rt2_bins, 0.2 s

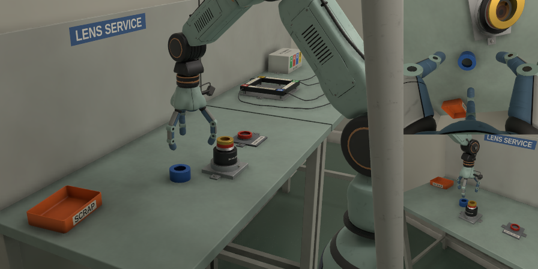R 489 -147 114, 2 0 -100, -75 67 -1, 103, tips 0 -60 146, 52 30 146, -52 30 147. Base. Camera -166 901 590, 47 -81 -35, -87 -50 -2

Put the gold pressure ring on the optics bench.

0 110 105 141 127 129 116 68 128 128 128 128 128 128 128 128 128 128 128 128
